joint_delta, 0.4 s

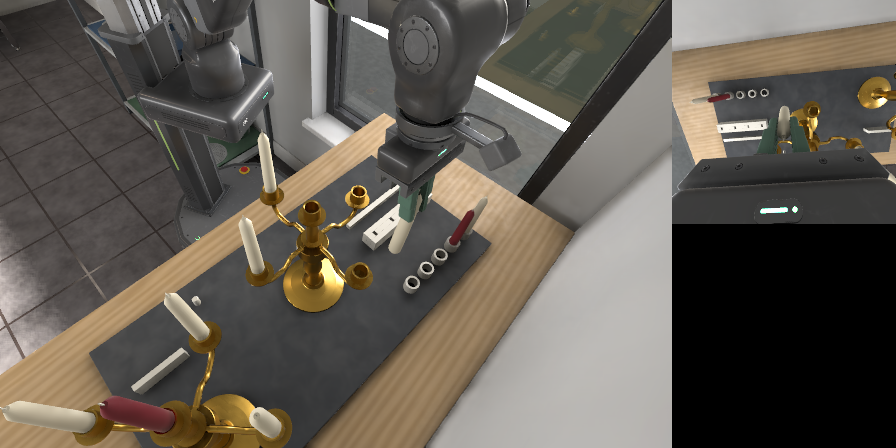R joints 30 59 20 1 93 -3, 667 -426 365, 12 -6 -99, -45 -89 0, 16. Torso joints 468. Camera 649 -738 742, -16 54 -83, 94 33 4

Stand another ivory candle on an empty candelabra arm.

R553520437506550448484
